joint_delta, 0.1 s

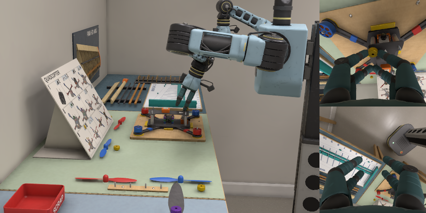R joints 117 98 -90 120 -80 114 70, 326 -424 254, 0 0 -100, -70 71 0, 42, tips 19 -29 131, 19 29 131, -19 29 131, -19 -29 131. L joints 98 9 -106 109 -108 79 -161, 411 -37 89, 36 3 -93, -9 100 0, 16, tips 19 16 130, 19 -16 131, -19 -5 127, -19 7 127. Torso joints 722. Base. Camera 9 1534 509, 29 -92 -26, -95 -31 2

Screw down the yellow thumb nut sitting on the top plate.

Rt500499501i500500500m500500500r500500500 L498490503488508518539499t500502500i500499500m500498500r500501500 B500500500
